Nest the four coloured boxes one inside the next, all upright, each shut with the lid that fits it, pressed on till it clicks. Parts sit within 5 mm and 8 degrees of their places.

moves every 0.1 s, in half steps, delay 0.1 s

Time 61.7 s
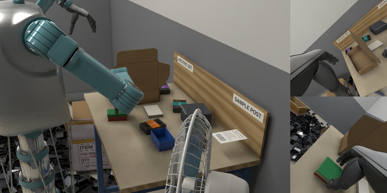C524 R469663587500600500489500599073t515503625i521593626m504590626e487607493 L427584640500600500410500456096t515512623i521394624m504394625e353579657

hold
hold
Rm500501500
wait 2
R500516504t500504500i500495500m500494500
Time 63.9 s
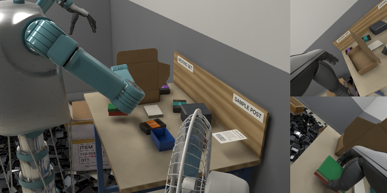C524 R473656585500600501498499600053t515510624i521578625m504579625e489605488 L427585640500600500410500456096t515512623i521394624m504394625e353579657

R549486445500538500500
R549498445498538499500
R549500445498538499500
R549500445500538500500e498492450
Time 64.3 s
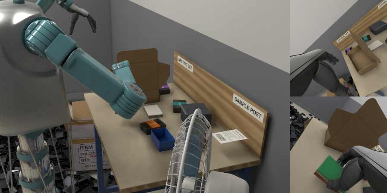C524 R484652573500600500526500597053t516510624i521578625m504579625e488605476 L427585640500600500410500456096t515512623i521394624m504394625e353579657

R548502443500540500500
R550500444500540500500
R549500445500538500500
R549500445498538499500
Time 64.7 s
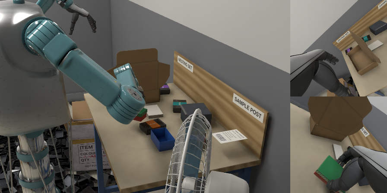C524 R494653561500600501552499585053t516510624i521578625m504579625e487603466 L427585640500600500410500456096t515512623i521394624m504394625e353579657

R549500445498538499500
R549500445500538500500
R547500444500538500500
R548500443500540500500
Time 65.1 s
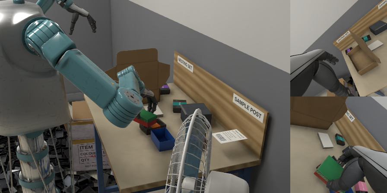C524 R503653551500600501571500570053t516510624i521578625m504579625e485602460 L427585640500600500410500456096t515512623i521394624m504394625e353579657

R550500444498540499500
R549500445498538499500e499486478
R548500447500538500500e501484482
R540500456500532500500
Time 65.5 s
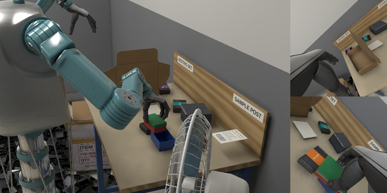C524 R515653538500600500590500544053t516510624i521578625m504579625e484599453 L427585640500600500410500456096t515512623i521394624m504394625e353579657

R528502468500522500500t501529495m501489498
R515502483500510500500
R503500495498504499500
hold
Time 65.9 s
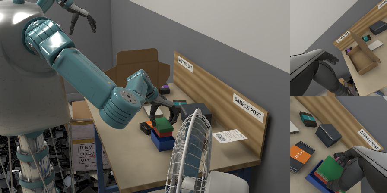C524 R520653532500600501595500531053t515510624i521578625m504579625e484598452 L427585640500600500410500456096t515512623i521394624m504394625e353579657

hold
R503506502497498501500
R504516500
R503530499
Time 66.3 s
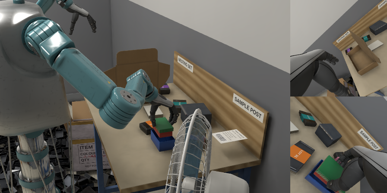C524 R521654533500600499595500531053t515510624i521578625m504579625e484599453 L427585640500600500410500456096t515512623i521394624m504394625e353579657

R500540500
R499536502
R500528500
R500516500
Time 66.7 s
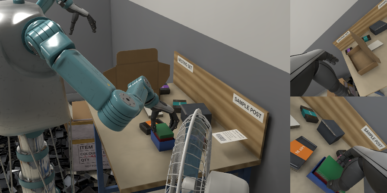C524 R521661533500600499595501531053t515510624i521578625m504579625e483602454 L427585640500600500410500456096t515512623i521394624m504394625e353579657

hold
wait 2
R500500500t500515499i500490499m500494499
R500502500t499500500i500499500m500499500
Rt500499500i500501500m500501500
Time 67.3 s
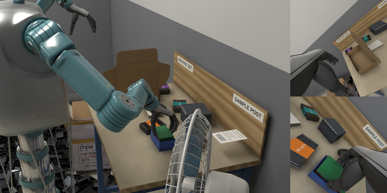C524 R521663533500600499595500531054t515509624i521578625m504579625e482602454 L427585640500600500410500456096t515512623i521394624m504394625e353579657

Rt500499500i500502500m500502500
Rt500499500i500503500m500503500
R500498504t500498500i500503500m500503500
R497490521t500494500i500508500m500508500
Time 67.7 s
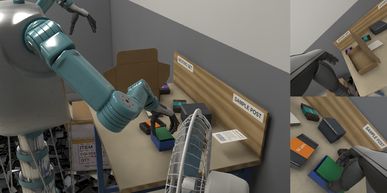C524 R521663533500600499595500531059t515507624i521581625m504581626e482602454 L427585640500600500410500456096t515512623i521394624m504394625e353579657

R495482544t500490500i500513500m500513500
R493482570500502500500t500487500i500516500m500516500
R491490590500504500500t500489500i500510501m500514500
R490496599500504500500e507526597
